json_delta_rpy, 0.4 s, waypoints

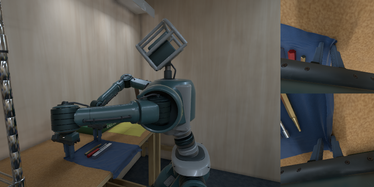R 458 -62 13, 1 4 -100, 98 -18 1, 21. L 500 148 13, -1 -5 -100, 98 -18 0, 20. Base. Camera -30 832 434, 23 -96 -14, -97 -23 -2

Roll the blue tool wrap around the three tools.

{"right": {"position": {"x": -9.1, "y": 1.9, "z": -3.0}, "rotation": {"roll": 0.2, "pitch": 0.1, "yaw": 0.0}, "grip": 0.05}, "left": {"position": {"x": -9.8, "y": 2.8, "z": -4.0}, "rotation": {"roll": 0.2, "pitch": 0.1, "yaw": 0.0}, "grip": 0.04}, "base": {"forward": -0.1, "left": 0.0, "turn_left": 0.0}}
